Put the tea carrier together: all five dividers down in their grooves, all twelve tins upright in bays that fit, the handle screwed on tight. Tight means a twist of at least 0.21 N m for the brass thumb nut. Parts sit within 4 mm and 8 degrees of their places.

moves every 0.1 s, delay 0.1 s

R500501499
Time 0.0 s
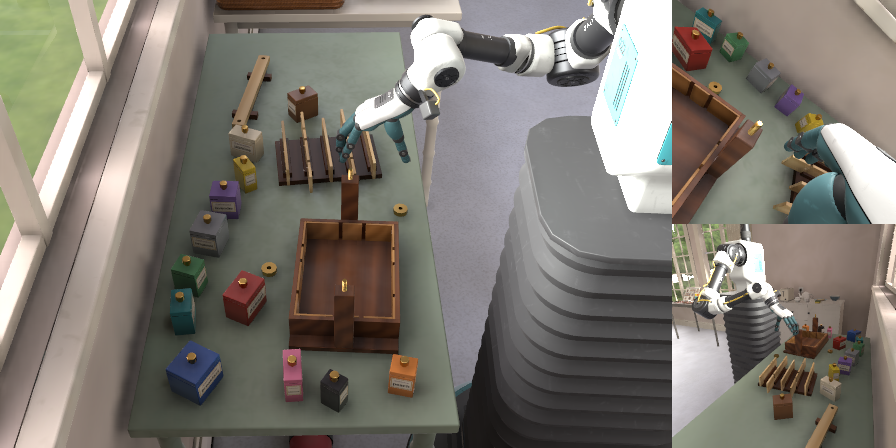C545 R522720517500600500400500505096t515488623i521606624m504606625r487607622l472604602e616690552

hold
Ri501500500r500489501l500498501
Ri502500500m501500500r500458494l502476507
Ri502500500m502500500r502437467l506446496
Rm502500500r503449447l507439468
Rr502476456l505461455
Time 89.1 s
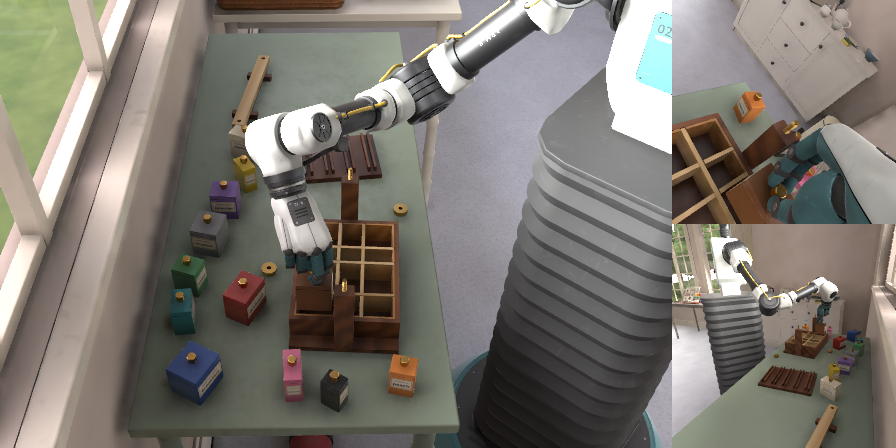C545 R496724449501600497543497410007t514535625i524555625m506557626r490542558l478541552e543688521

R501506499
R501507500
R501507500
R501507500
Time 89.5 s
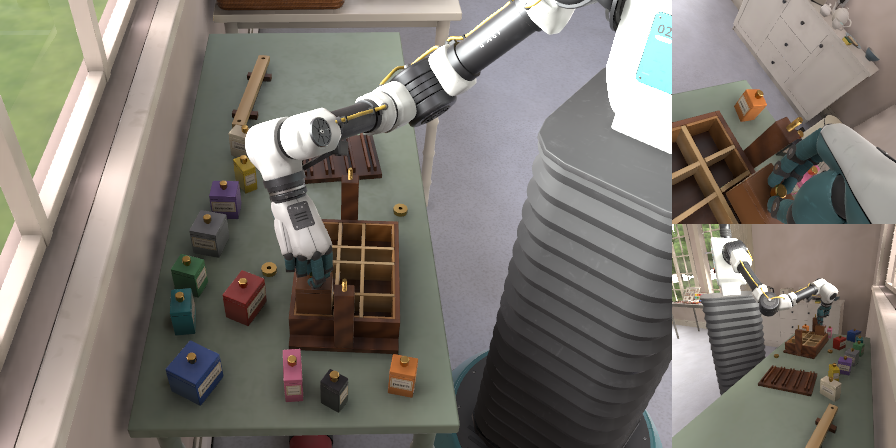C545 R496726449501600497543497410007t514535625i524555625m506557626r490542558l478541552e543689521

Rt502509498
hold
hold
R502507500
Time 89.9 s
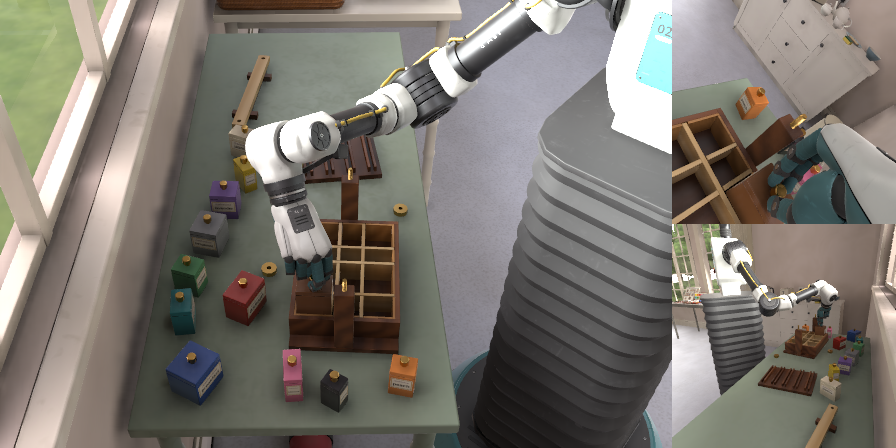C545 R496727449500600497543497410007t514535625i524555626m506557626r490542558l478541552e544689520

R502514500
R502519499
R501518499
R501516499
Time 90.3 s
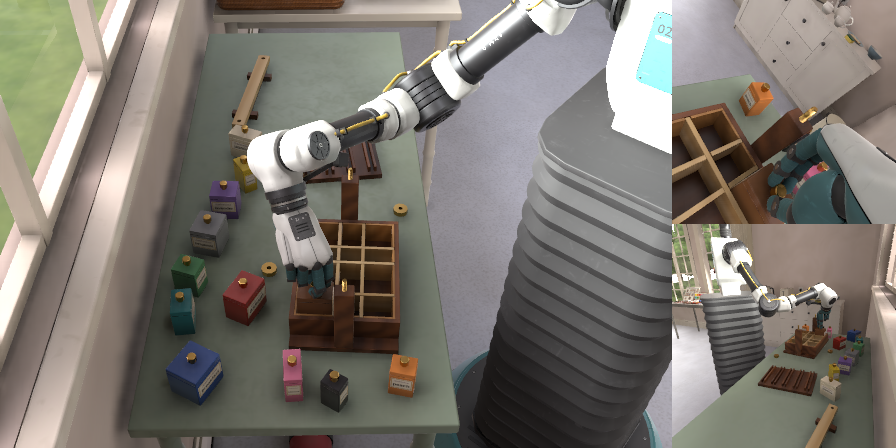C545 R496732449501600497543497410007t515535625i524555626m506557626r490542558l478541552e545690519

R501512500
R501507500
R501503500
hold
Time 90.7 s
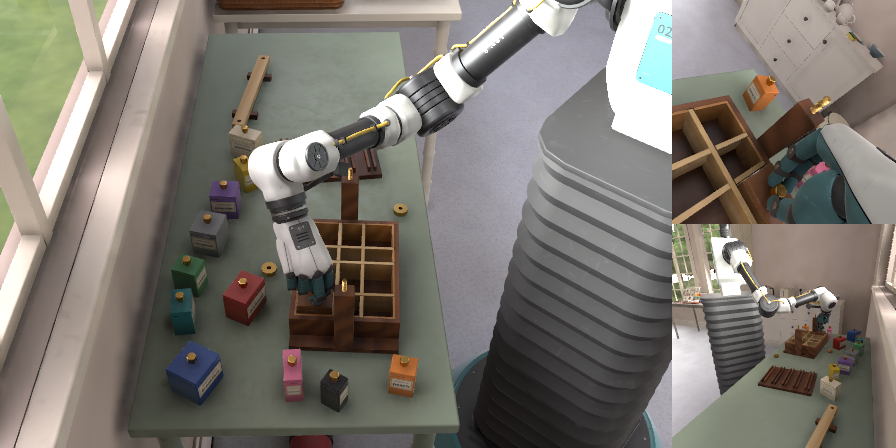C545 R496737449501600497543497410007t515535625i524555626m506557626r490542558l478541552e546692518

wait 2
Rt501507498i499497499m500497499
Rt500502500i500499500m500499500
Rt500499500i500501500m500501500
Rt500497500i500503500m500503500
Rt500495500i500505500m500505500
Rt501493499i500509499m500508499r500498503l500498502
Rt501493499m500505499r500497504l500498503
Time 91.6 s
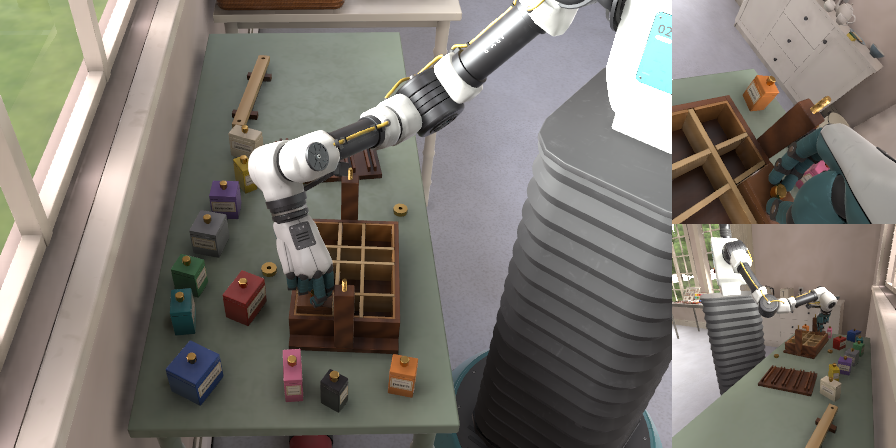C545 R496737449500600497543497410014t514532625i524560626m506561626r490542558l478541553e546692518

Ri500504500r500499506l501498503
Rt500499500l501499503
Rt500502500r500501503
Rr500500502l500500502
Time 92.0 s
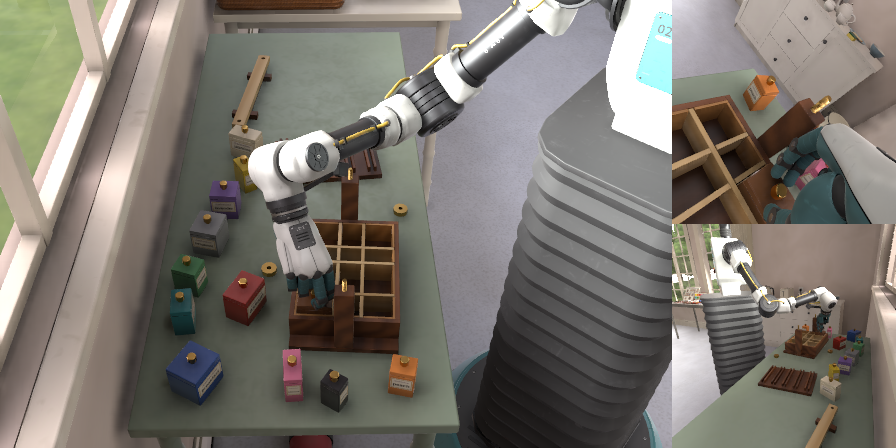C545 R496737449501600497543497410024t515527624i524565626m506565625r490540564l479538557e546692518

Rr500500502
R501499500l500500502
R500492499
R499485497
R492483483
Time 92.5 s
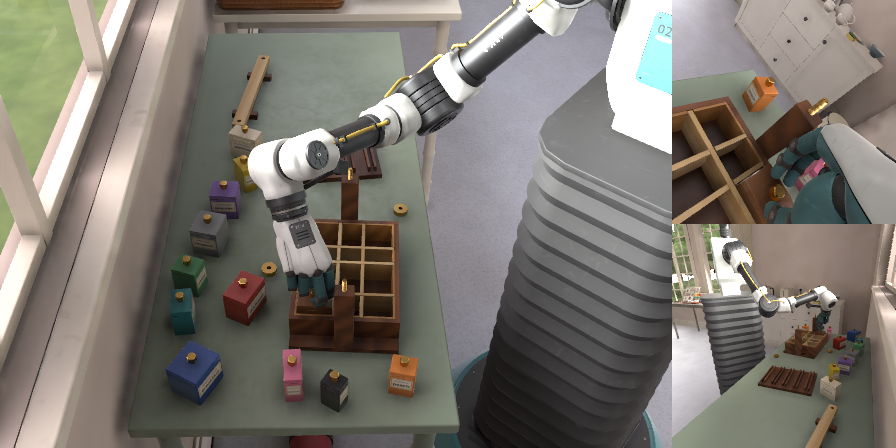C545 R496735448501600497543497410022t515528624i524565626m506565625r490540566l479538559e546691518

R485487468500499500500
R484492453500498499500
R489497447
R502500445500498500500
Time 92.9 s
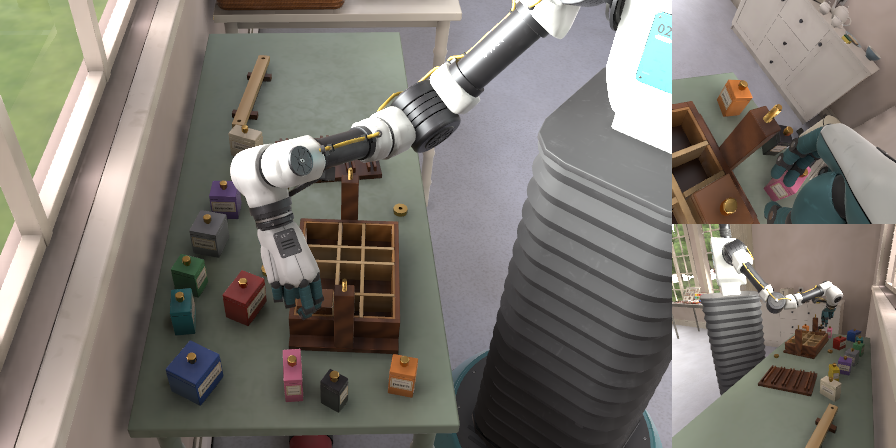C545 R491730436502600496544496410022t515528624i524565626m506565625r490540566l479538559e543690504

R515500448500497500500
R528500453
R534501461500498500500
R530508473
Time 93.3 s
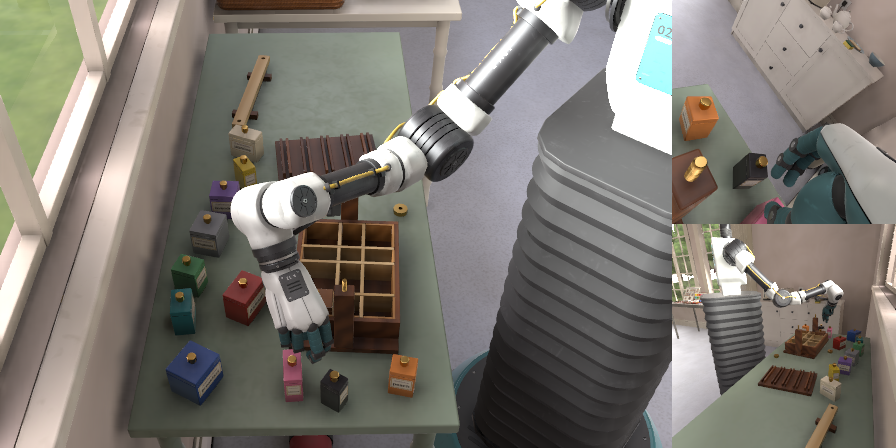C545 R497730416503600497547496412022t515528624i524565626m506565625r490540566l479538559e545687484

R521513484
R510512494
hold
R501501500
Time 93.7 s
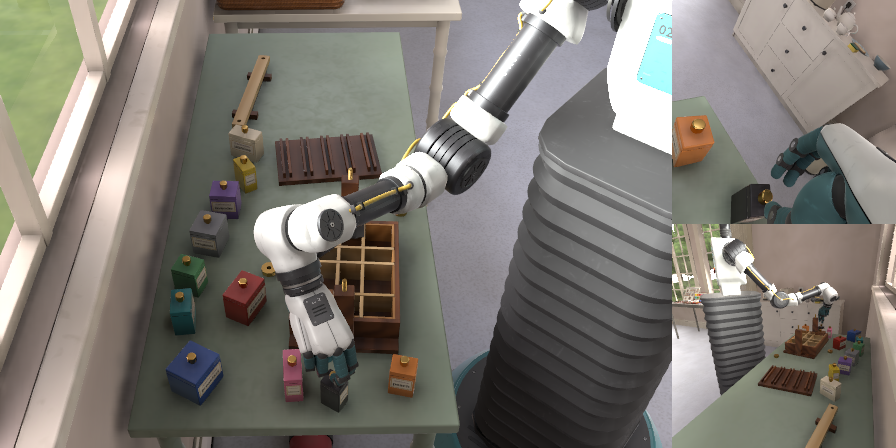C545 R504734410503600497547496412022t515528624i524565626m506565625r490540566l479538559e552690478

hold
hold
hold
R501508500
R501516501t500504500i499494500m500496500
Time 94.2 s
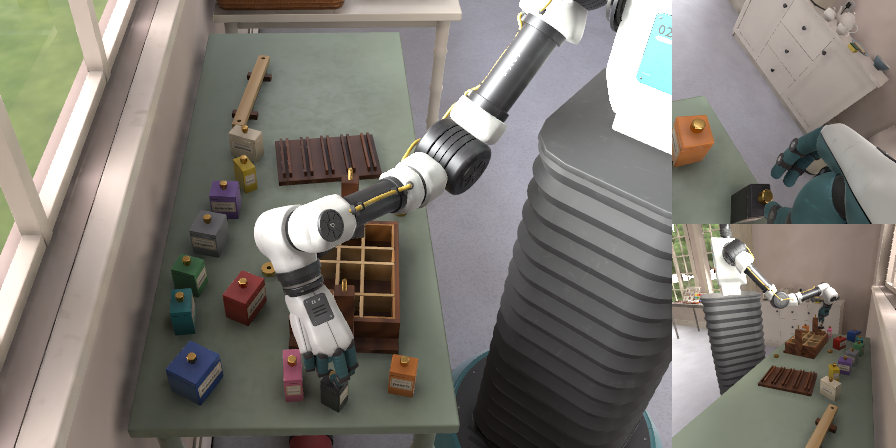C545 R504734410502600496547496412022t515528624i524565626m506565625r490540566l479538559e552690478

R501518501
R501514500i500494499m500496500
R501508500t500503500i500494499m500496500
Rt500503500i500495500m500496500
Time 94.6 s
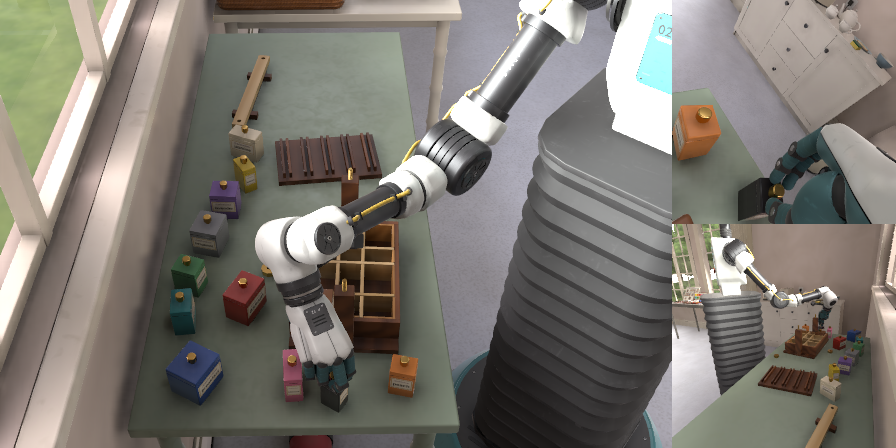C545 R504740410503600497547496412013t515532624i524559625m506561625r490540566l479538559e552690478

Ri500500501m500496500
R501501500t500499500i500502500m500496500
Rm500495500
Rt500502500i499496499m500500499
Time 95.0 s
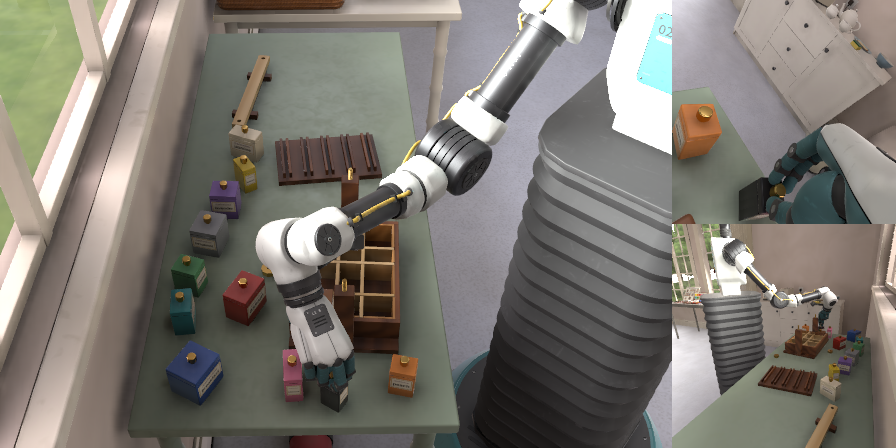C545 R504740410502600497547496412010t515533624i524558626m506557625r490540566l479538559e552690478

Rt500508498i499494499m500499499r500500498l500501498
R502496500t500506499i499495499m500501499r500500497
R502487500500499501500m500499500l501500497
R506475503499498501500r500500497l501501498
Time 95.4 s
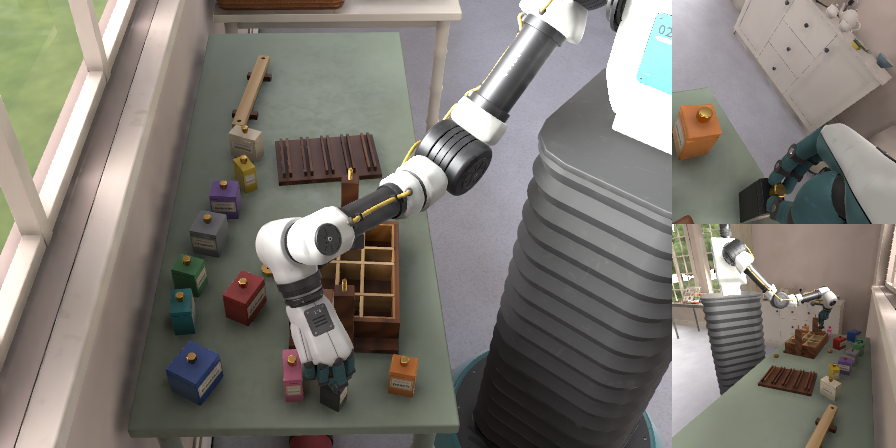C545 R504739410503600497547496412009t515534624i524557626m506557625r490540564l479539557e552690478

R514464509500495500500r500500497l500501498
R525462517500493500500m500499499
R534466523500492500500t501506498r500501498l500500498
R540477530500491499500m500498499l500500498
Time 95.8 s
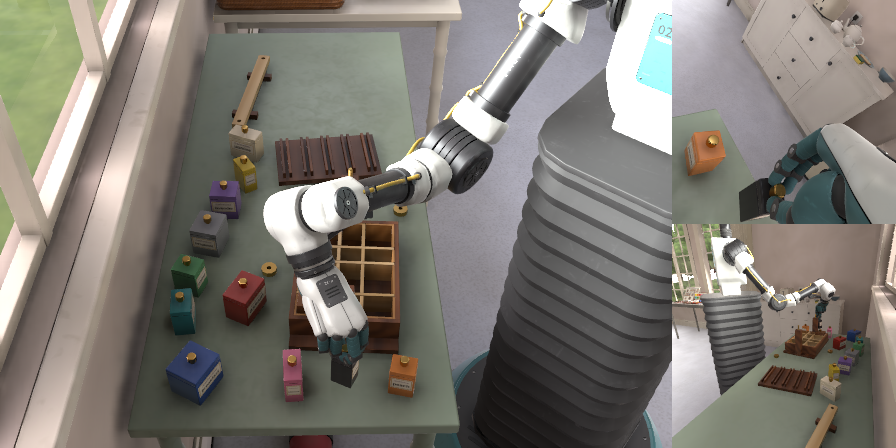C545 R510726414501600496553496416008t515534624i524557626m506557625r490540561l479540555e554693482

R541483536500491499500t501508498i499495499r499501498l500501498
R537491541501490499500t501507498m500497499r499501498
R532496546501490499500
R525499550501489499500i499494498
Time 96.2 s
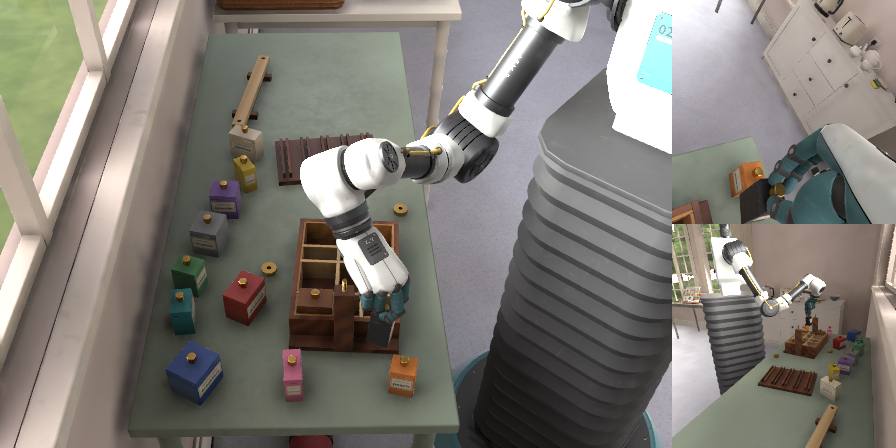C545 R524720429502600496563496423008t515534624i524557626m506556625r490542559l478541553e559699496

R516500554500488499500
R504501555500488499500
R493501555500489499500
R483501552500490499500
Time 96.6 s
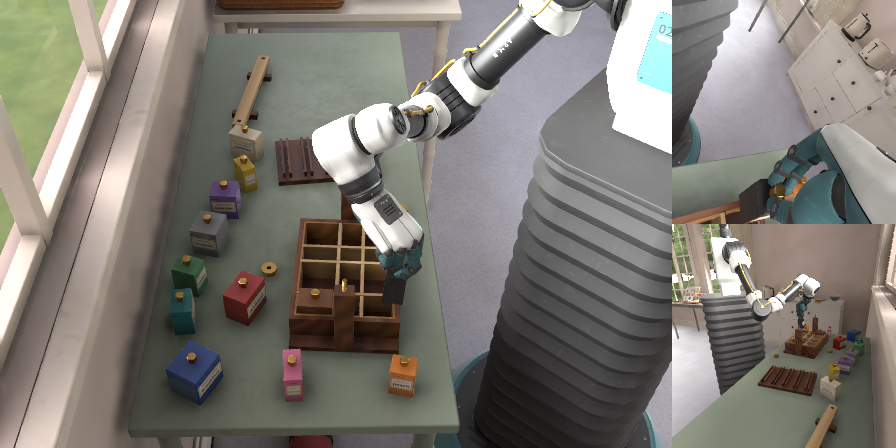C545 R529719450502600497574496433008t515534624i524556626m506556625r490542558l478541553e555696522

R476501549500490499500
R470502545500491499500
R466502543500493499500
R469506534500495500500
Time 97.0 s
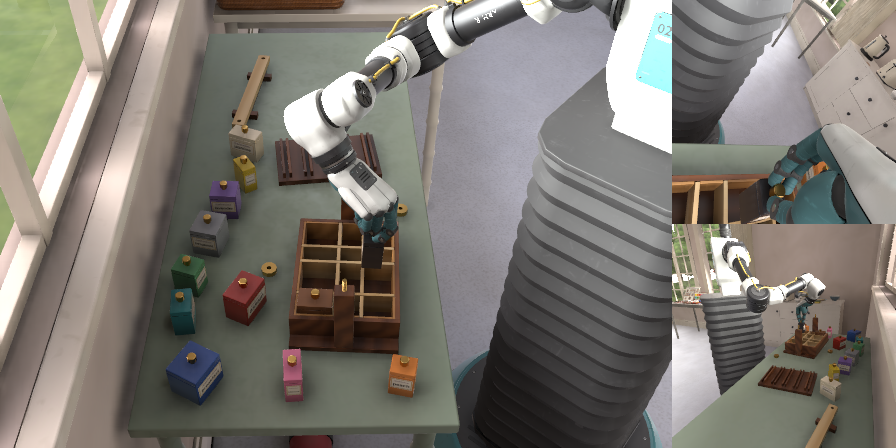C545 R519719469503600497582495443008t515534624i524556626m506556625r490542558l478541553e543678543

R478513523
R490515511
R497510504501500500500
hold
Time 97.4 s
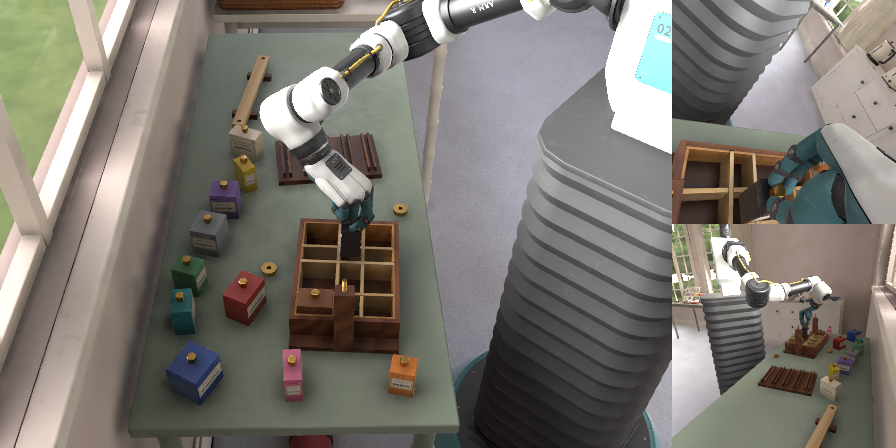C545 R511724477504600497584495446008t515534624i524556626m506556625r490542558l478541553e540672547

hold
hold
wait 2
R500501498
Rt502507498m500499500r500500499l500500499
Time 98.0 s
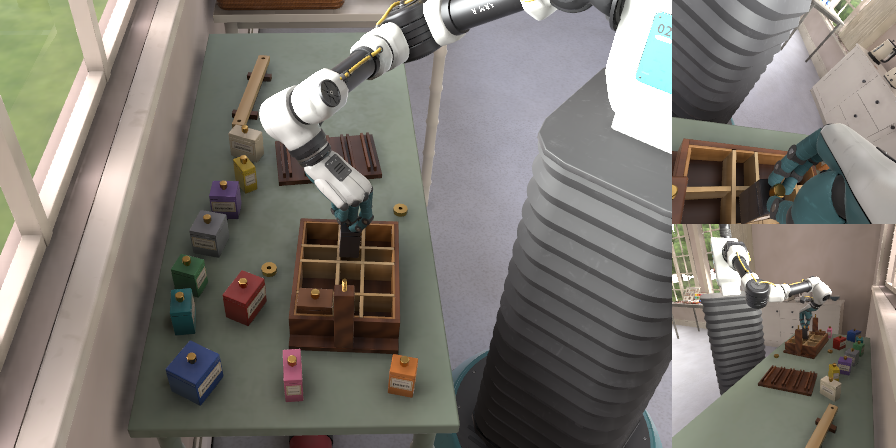C545 R511724478504600498584496446008t515534624i524556626m506556625r490542558l478541553e540673547

hold
hold
R502500498498500500500t502506499
R502500498496500500500t501505499i499495498r500500501l501500501
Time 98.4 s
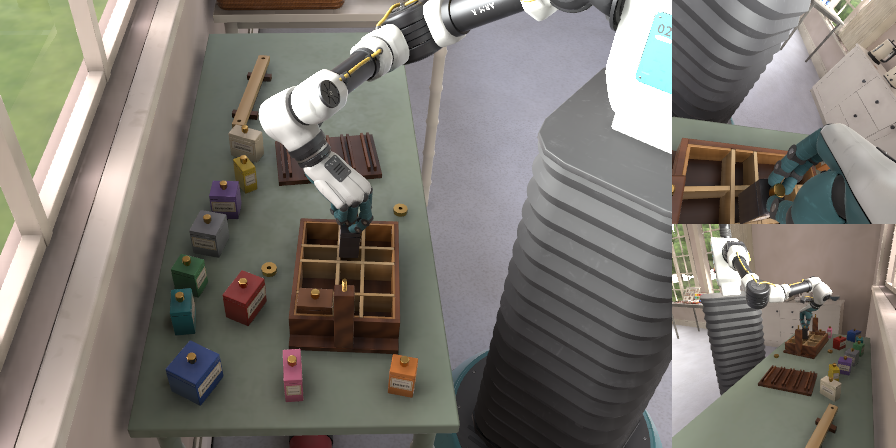C545 R511724477504600498584496446008t515534624i524556626m507557625r490542558l478541552e540673546

R502502499496500500500
R501505499l501499502
R501507499i499496499r500500501
R501507499
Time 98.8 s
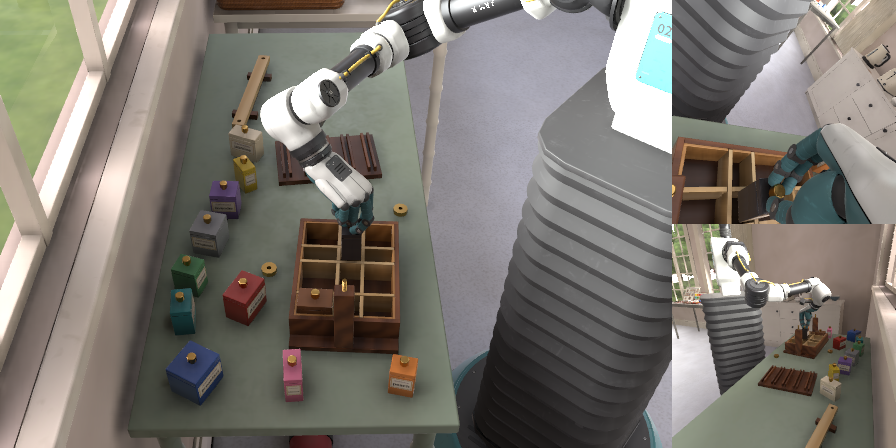C545 R511724477504600493584493446008t515534624i524556626m507556625r490542559l479541553e540672548

R501507499
R501507499
hold
R501506499t501507498i499495498
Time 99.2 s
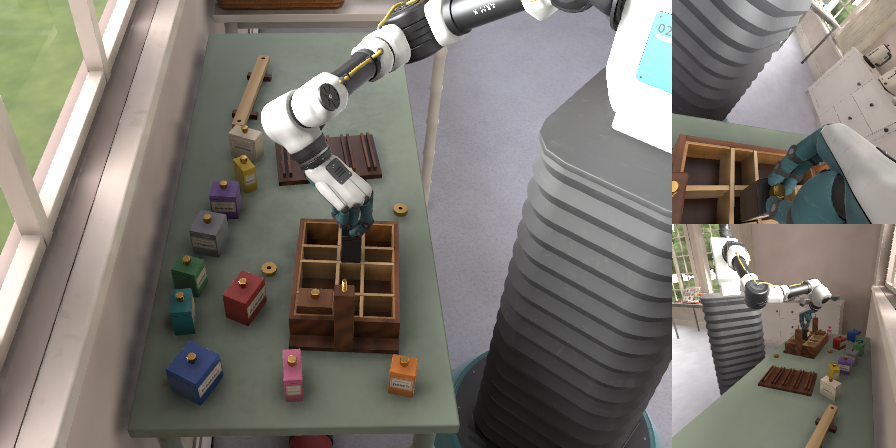C545 R511726477504600494584493446008t516533624i524556626m506556625r490542559l479540554e541673547

Rr500500499l500501499
hold
Rr500501498
R501504498l500500499
R501501498
R501497498
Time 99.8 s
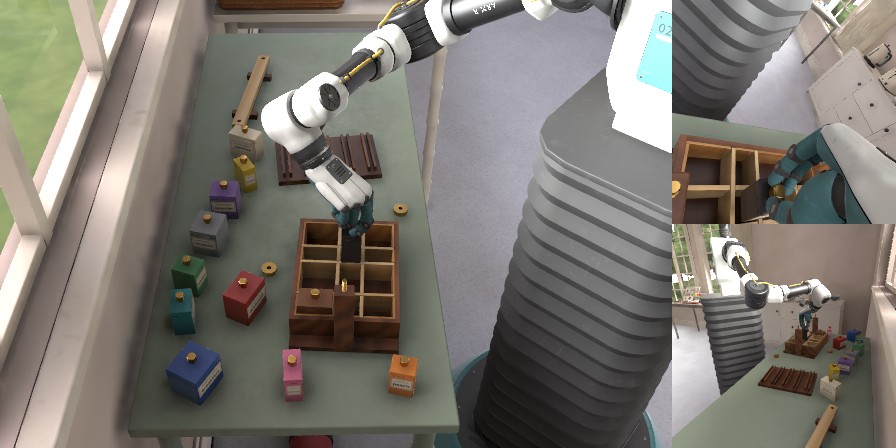C545 R511726477503600493584494446008t515533624i524556626m506556625r490542558l478541553e541673547

R501494498
R501494499t501506499i499496499m499500500
Rr500499501l501500501
hold
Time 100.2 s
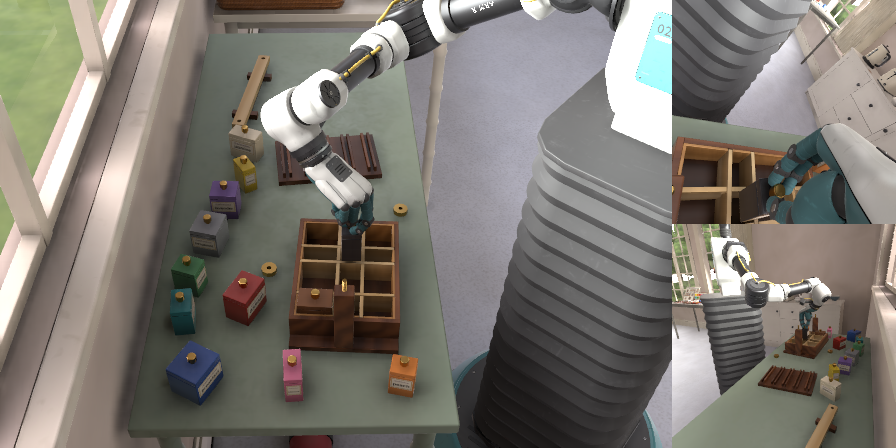C545 R511724477504600493584493446008t515534624i524556626m506556625r490543558l478541552e540672548

Rt502505499
hold
R500500499500501500500
R499499500502503499500
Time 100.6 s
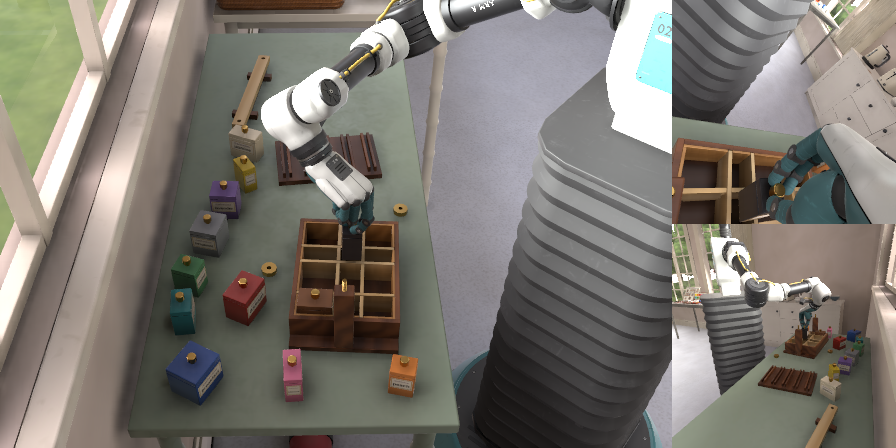C545 R512724477504600493584493446008t516534625i524557626m506556625r490542559l479541553e540671548

R499498501504504499500t501504499m501499499r500500501l500499501
R499501501504503499500
R501505500r500500501
R501507499r500500501l500500501
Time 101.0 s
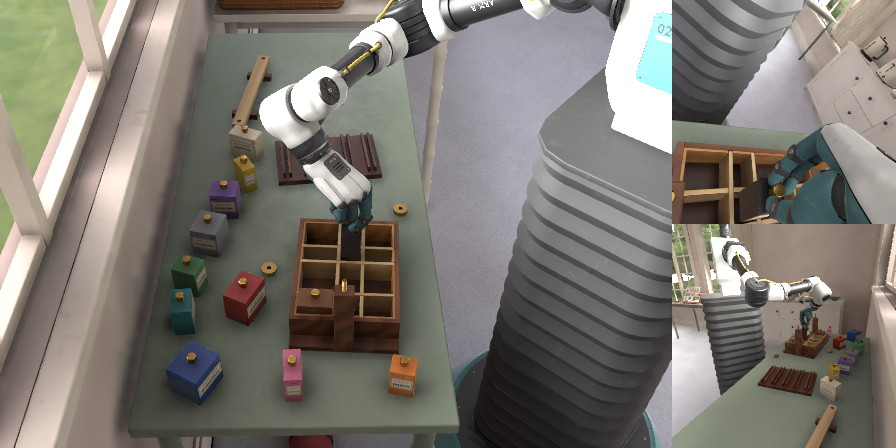C545 R511724478505600497582494443008t516534625i524557626m506556625r490542559l478540554e540671548

R501507499t501505498
R500507499
R501507499
R501505499t501505499r500500499
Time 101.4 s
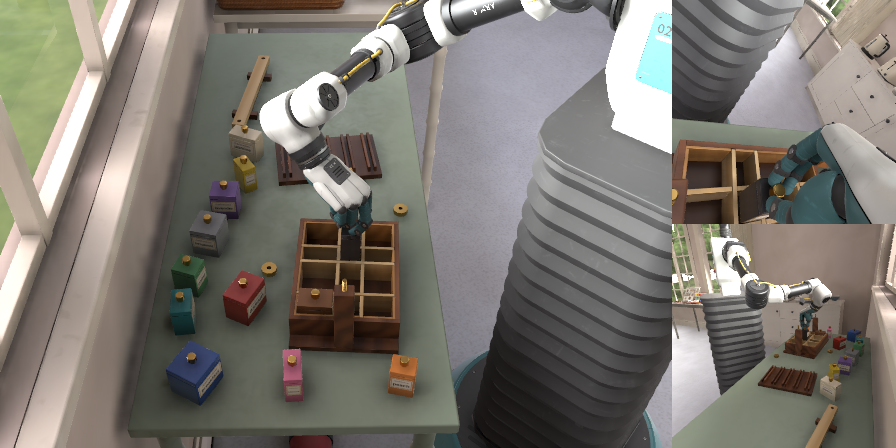C545 R511726478505600497582494442008t516534624i524557626m507556625r490541560l478540555e541674547

hold
hold
hold
R500507499
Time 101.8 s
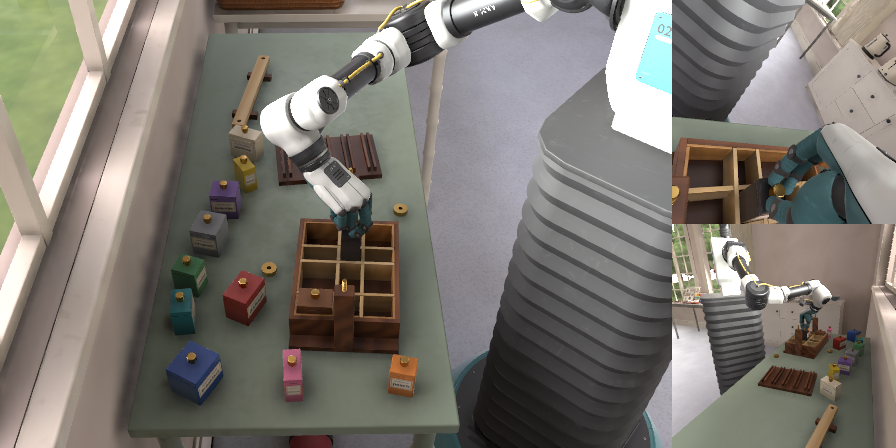C545 R511727478505600497582494443008t516534624i524557626m507556625r490541560l478540555e541674546

R500514499
R501519499
R501518499
R501516499
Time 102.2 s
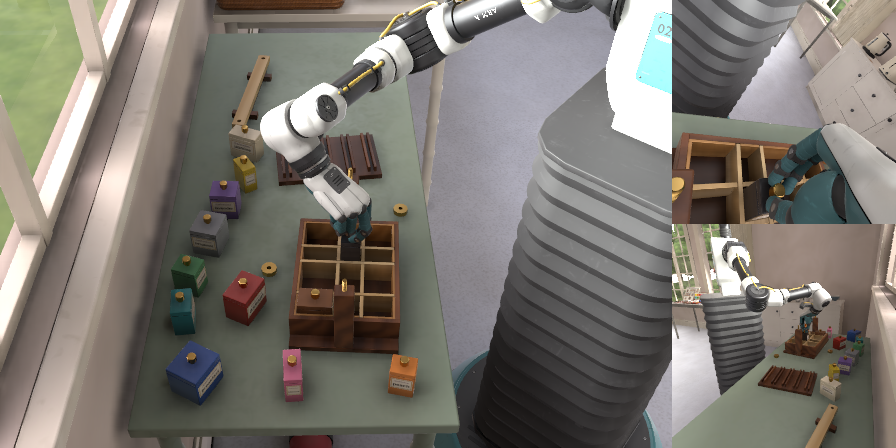C545 R511731477505600497582494443008t516534624i524557626m507556625r490541560l478540555e543678544

R501513499
R501508500
R501504500
hold
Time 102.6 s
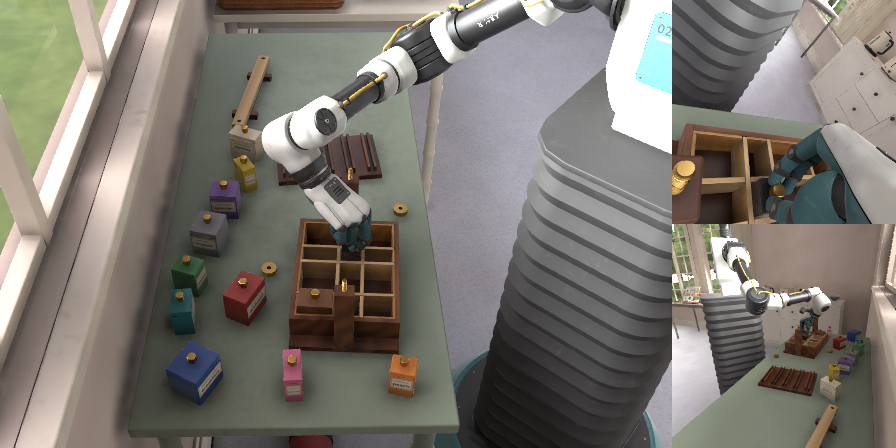C545 R511736477505600497582494443008t516534624i524557626m507556625r490541560l478540555e545681542

hold
Rt501503499i500498499
R500501499t501500500i500501500
Rt500498500i500502500m500502500
Rt500496500i500504500m500505500
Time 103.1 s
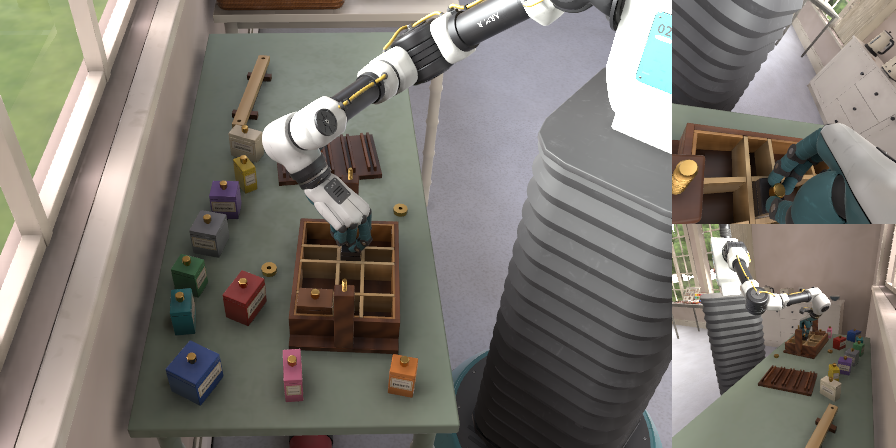C545 R511737478505600497582494443009t516533624i524557626m507556625r490541560l478540555e545681542

Rt500493500i500509499m500508500r500500502l500500501
Rt499493500l501499502
Rt499494500i500504500m500504501r500500503l501499503
Rl501499503
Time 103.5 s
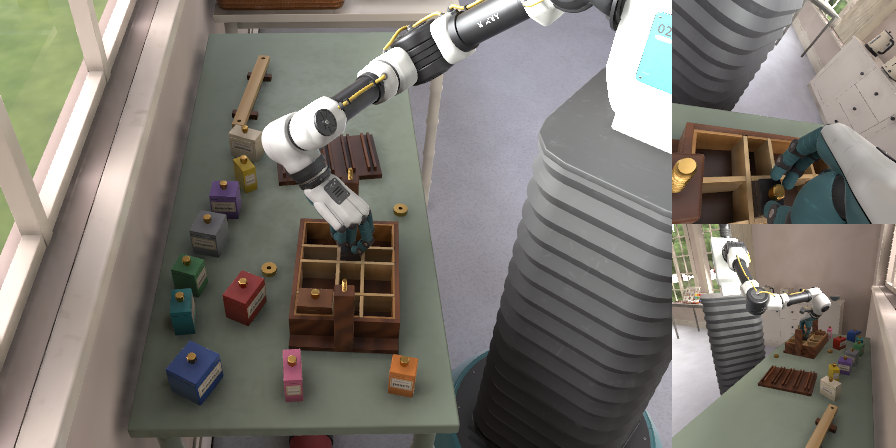C545 R511737477505600497582494443022t516527624i524565625m507563625r490541561l478540556e545681542

Rr500500502l500500502
Rt500503500r500500502l500500502
Rt500504500
Rt500504500r500500502
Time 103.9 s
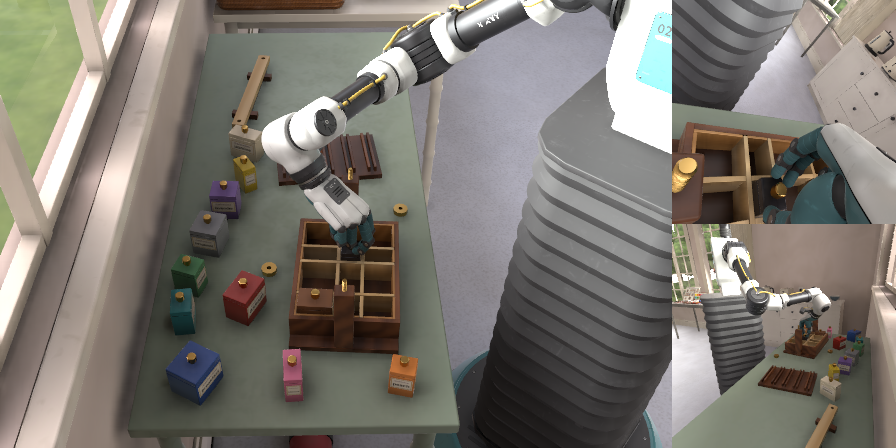C545 R511737477505600497582494443026t515525624i524565626m507565625r490541564l479539559e545681542

R501496499r500499501
R501487499r500499501
R508482492501503500500
R521484480501506499500
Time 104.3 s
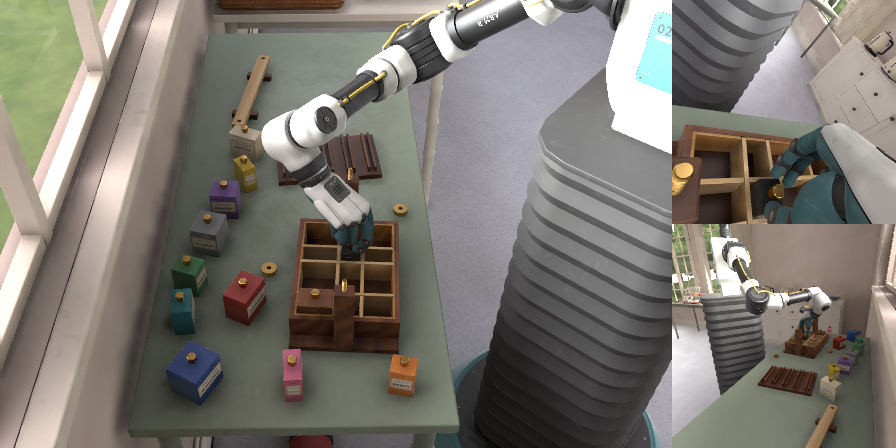C545 R511734477505600497582494443022t515529624i524565626m507565625r490541566l479539559e544680543

R532490467502510498500
R536496459503514497500
R534499454504517497500
R529501451504517496500
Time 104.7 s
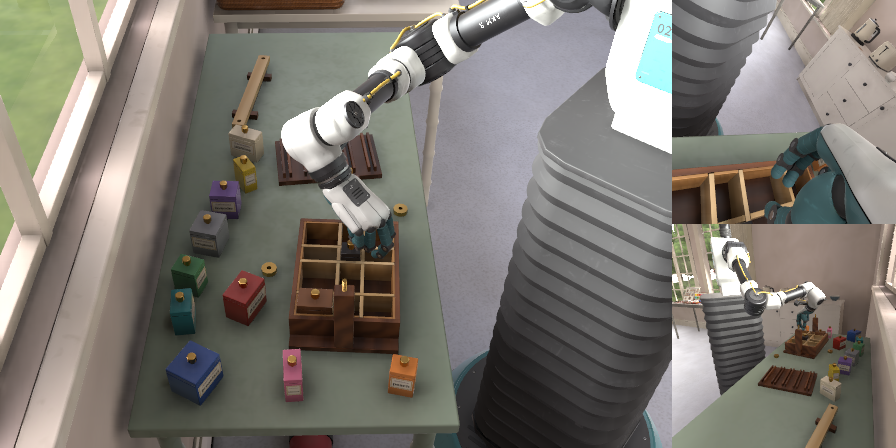C545 R521730467507600499574494433022t515529624i524565626m507565625r490540566l479539559e548684542

R524501448504518496500
R518501446504518496500
R513501444503518496500
R507501443503517496500
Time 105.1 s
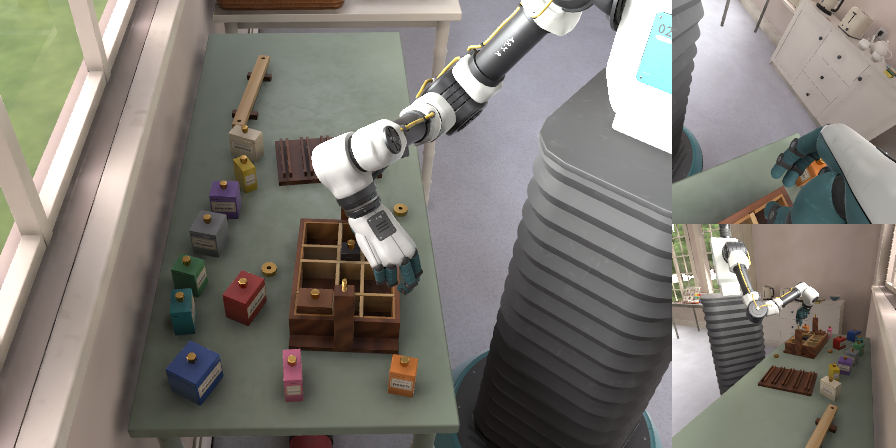C545 R531730448513599503555495417022t515529624i524565626m507565625r490540566l479539559e560699523

R502501443502517496500
R497501444502515496500
R495505454502512497500
R495511468501507499500
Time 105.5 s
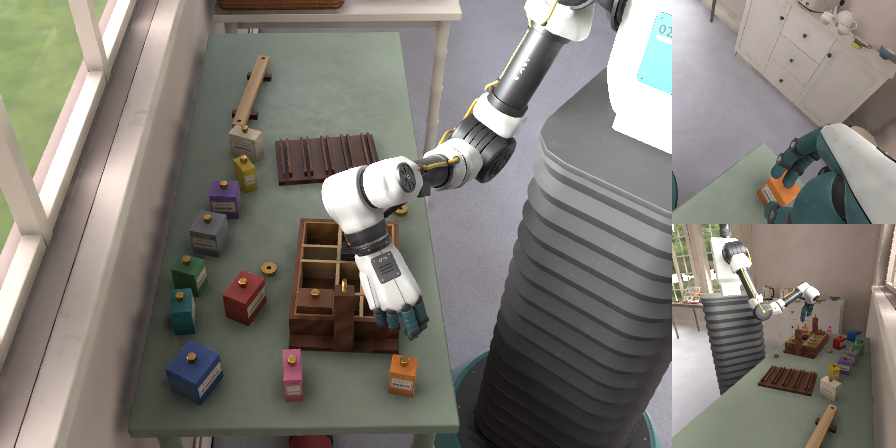C545 R533730426520598503535495406022t515529624i524565626m507565625r490540566l479539559e568704498

R498513483
R499508493499501501500
hold
R501501501
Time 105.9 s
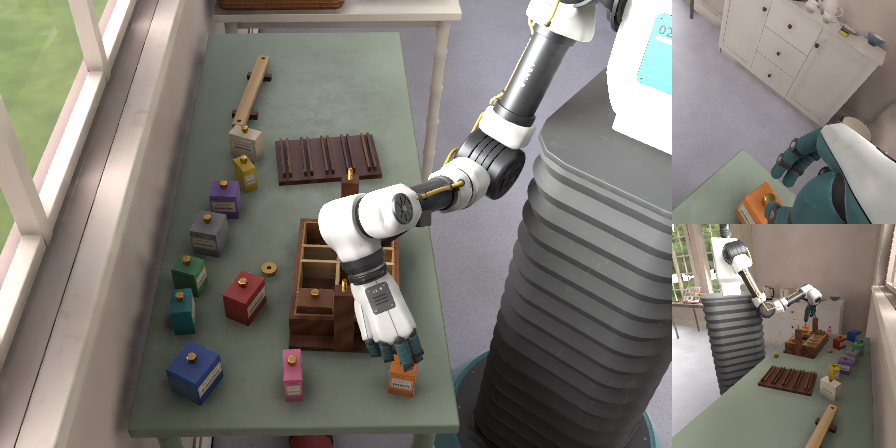C545 R531733417522598502529496404022t515529624i524565626m507565625r490540566l479539559e569703489

hold
hold
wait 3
R502500501
hold
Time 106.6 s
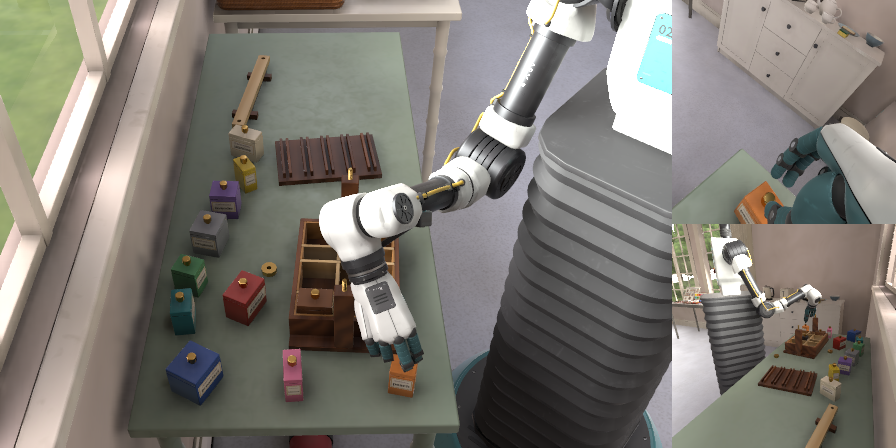C545 R531733417521598502529496404022t515529624i524565626m507565625r490540566l479539559e570703489

hold
hold
R501509500
R501517500t500505500i500494500m500494500
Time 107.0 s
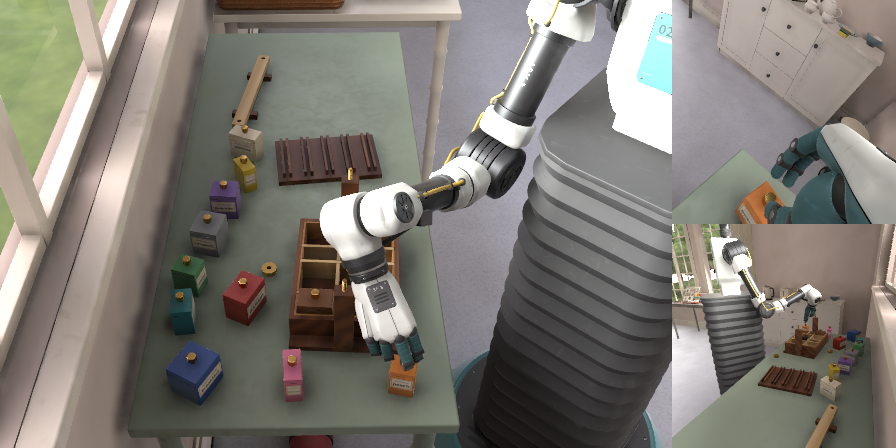C545 R531733417521598502529495404022t515529624i524565626m507565625r490540566l479539559e570703490

R501520500
R501515500i499493500m500494500
Rt500504500i499493500m500494500
Rt500504500i500493500m500494500
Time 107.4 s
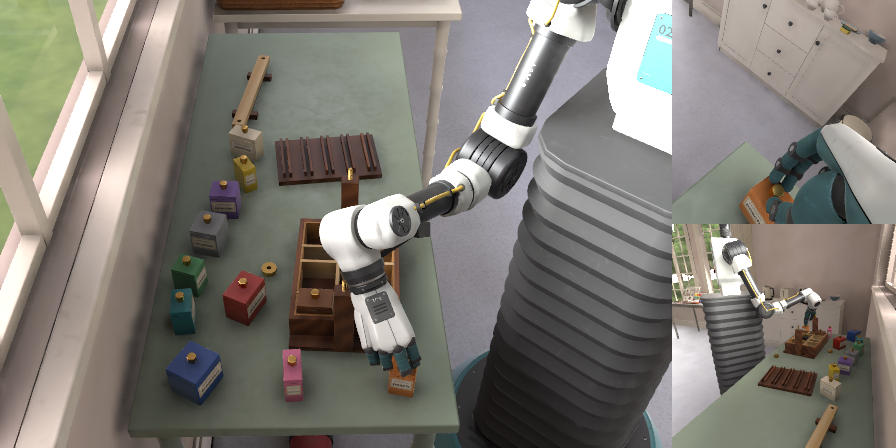C545 R531739417521598502529496404012t515533624i524560626m507559626r490540566l479539559e571703490

R501501500t500500499i500496500m500499500
R501502500t500505498i499497498m499498498r500500499l500500499
Rt501509497i499497498m499497498r500500497l501500497
hold
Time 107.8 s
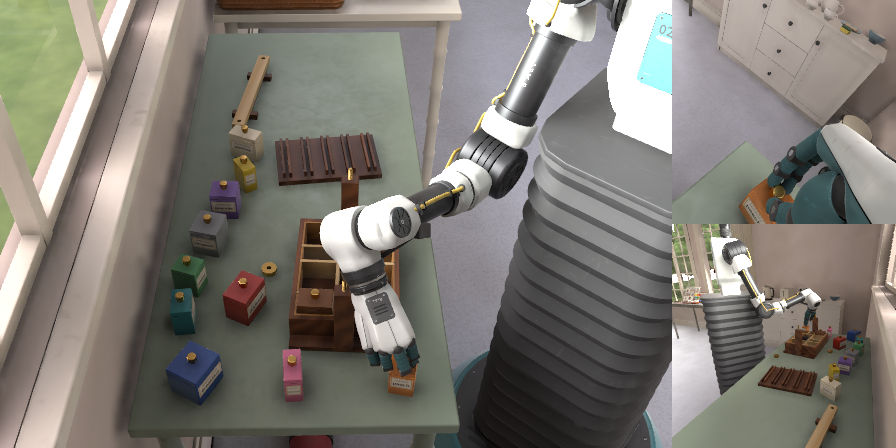C545 R531740417521598502529495404008t515533624i524556626m506556625r490540565l479539559e571703490

Rt501506499m500498499r500500497
R501495500r500500497l500500498
R501485500
R505471506r500501498l500501498
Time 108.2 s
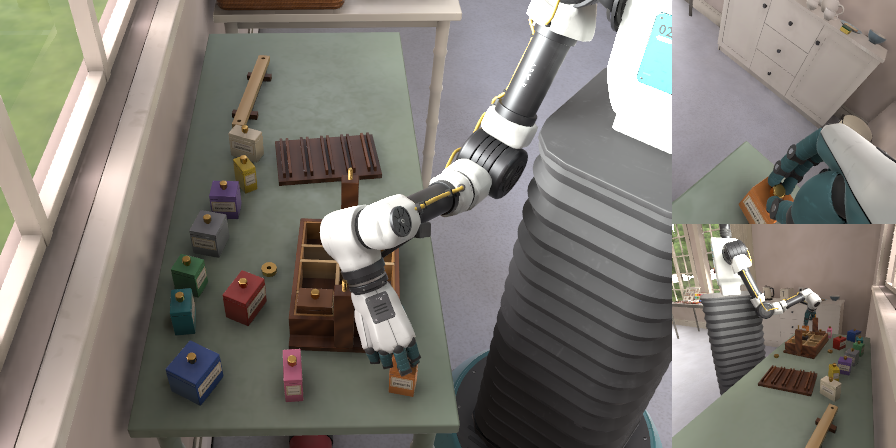C545 R531739417521598502529496404008t515534624i524556626m506557625r490540561l479539556e571703490

R510460515
R517459528
R521466538t501506498m500497499
R521477544501503499500t501507498i499496499r499501499l500501499
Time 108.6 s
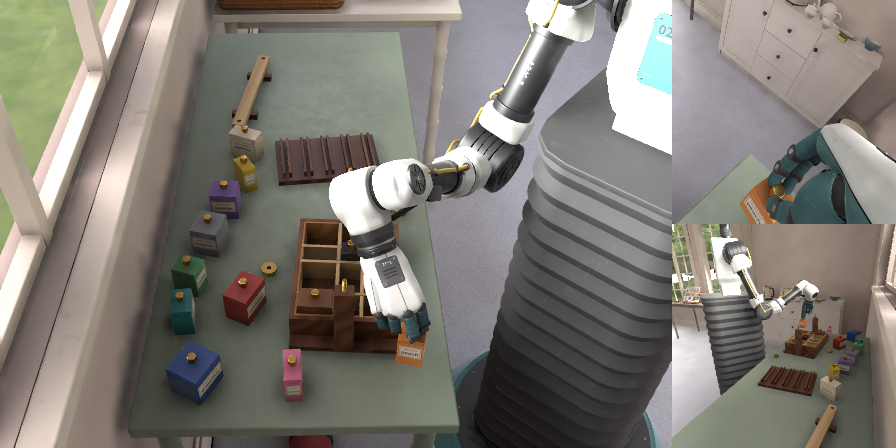C545 R535724424520598501528495404008t515534624i524556626m506557625r490541560l479540554e570704495

R516487543501508499500t501508498r499501498
R510494536500513499500l500501499
R505499525500517499500i499495498l500500499
R501501517500519499500m500496498r500501499
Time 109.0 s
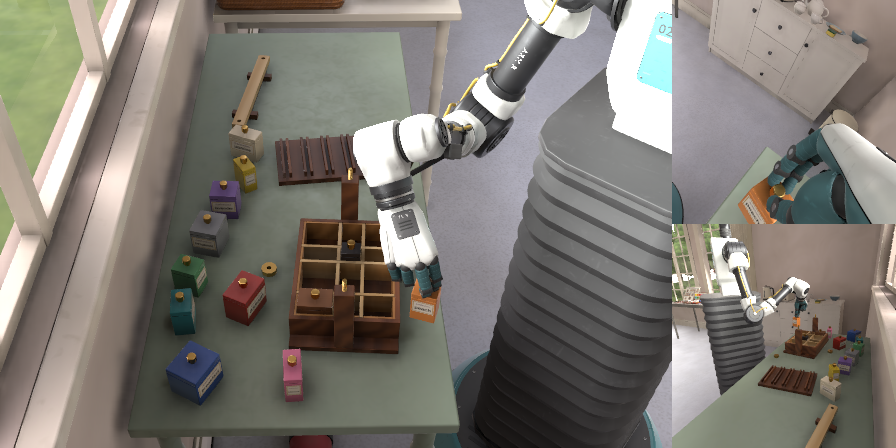C545 R540719440521598499517496401007t515534624i524556626m506557625r490542558l478541553e570704518

R498501513500520500500
R496501511500520500500t500506499i499496499m500497499
R494501510500521500500t500505499i499497499
R492501509500521500500m500498499r500499501l501500501
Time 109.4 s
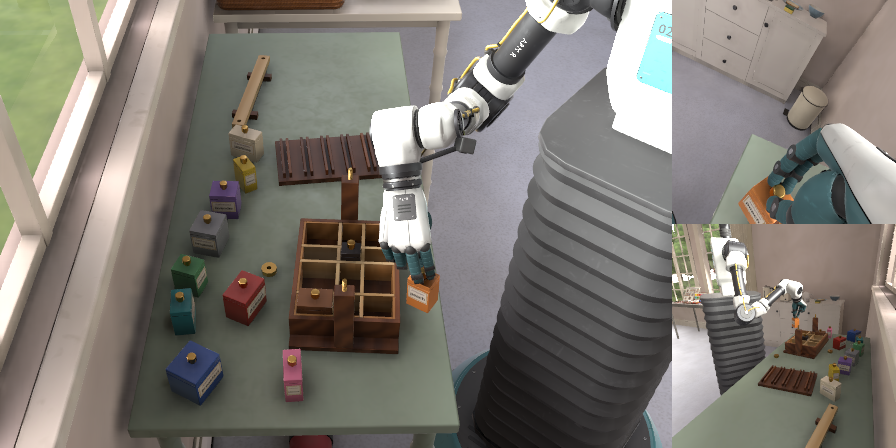C545 R539719445521598493489496401008t515534625i524556626m506557625r490543558l478541553e572701534

R490501509500521500500
R489501507500521500500t501506498
R488502505501520500500
R486502504501520501500
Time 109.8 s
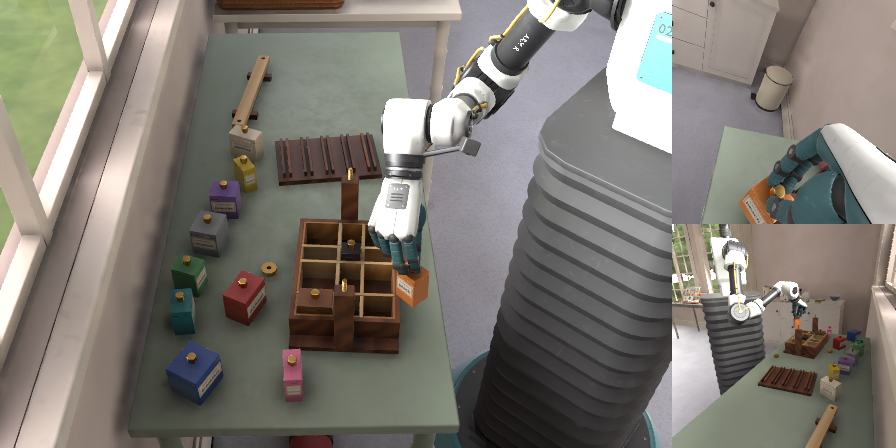C545 R535719449518598488462496408008t515534625i524556626m506557625r490542559l479541553e575699541

R484501503501520501500t501507498i499496499m500497499
R482501502500521501500
R480501501500521500500m500496499r500500499l500500499
R478501499500521500500i499495498
